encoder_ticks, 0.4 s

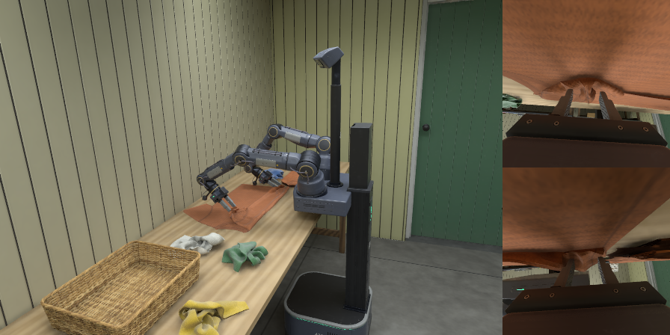R joints 2 76 -14 65 -8 98 2, 390 -234 836, -87 0 -50, 0 -100 0, 44. L joints 5 81 0 39 -18 105 6, 506 212 845, -71 0 -71, 0 -100 0, 50. Torso joints 571. Base. Camera -396 1872 1612, 40 -87 -28, -91 -40 -5
2074,2912,1889,2784,1954,3163,2067,44,2104,2972,2051,2493,1841,3239,2121,50,571,0,0,2048

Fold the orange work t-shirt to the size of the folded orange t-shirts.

2076,2913,1889,2778,1955,3166,2066,50,2104,2978,2051,2480,1840,3246,2118,50,571,0,0,2048
